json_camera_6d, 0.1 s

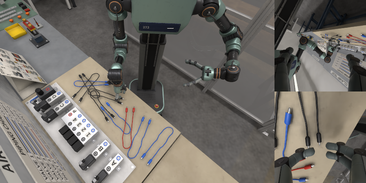R -109 25 1037, 6 51 86, 37 -81 45, 24, tips 0 -21 130, 12 20 131, -12 20 131. L 301 -111 906, -91 -6 41, -14 98 -16, 126, tips 0 75 145, 12 -74 147, -12 -74 147. Base. Camera 1780, 2 -51 -86
{"right": {"position": [-0.109, 0.025, 1.037], "rotation": [-0.927, -0.294, 0.233, 0.371, -0.810, 0.454], "gripper": 0.024, "thumb": [0.000, -0.021, 0.130], "index": [0.012, 0.020, 0.131], "middle": [-0.012, 0.020, 0.131]}, "left": {"position": [0.301, -0.111, 0.906], "rotation": [0.395, 0.203, 0.896, -0.139, 0.977, -0.160], "gripper": 0.126, "thumb": [0.000, 0.075, 0.145], "index": [0.012, -0.074, 0.147], "middle": [-0.012, -0.074, 0.147]}, "base": [0.000, 0.000, 0.000]}

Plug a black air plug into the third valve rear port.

{"right": {"position": [-0.113, 0.027, 1.042], "rotation": [-0.933, -0.281, 0.224, 0.355, -0.816, 0.456], "gripper": 0.024, "thumb": [0.000, -0.021, 0.130], "index": [0.012, 0.020, 0.131], "middle": [-0.012, 0.020, 0.131]}, "left": {"position": [0.301, -0.111, 0.906], "rotation": [0.395, 0.203, 0.896, -0.139, 0.977, -0.160], "gripper": 0.126, "thumb": [0.000, 0.075, 0.145], "index": [0.012, -0.074, 0.147], "middle": [-0.012, -0.074, 0.147]}, "base": [0.000, 0.000, 0.000]}
